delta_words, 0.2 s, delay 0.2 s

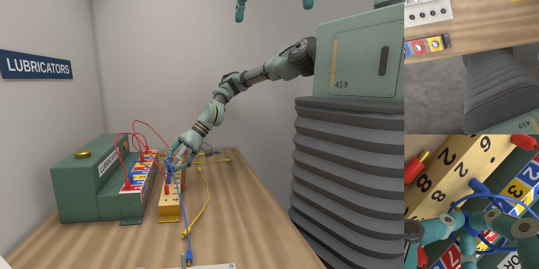R -118 296 772, -64 71 -29, -65 -70 -28, 11, tips 0 -17 147, 11 0 142, -12 2 144. L 120 -134 488, 0 100 0, -40 0 92, 142, tips 0 82 147, 71 -41 147, -71 -41 147. Base. Camera 384, -1 23 97, 100 3 0

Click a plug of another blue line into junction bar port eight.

R left 3 down 11 close 11t500502499i483498491m519494489 L right 0 B500500500
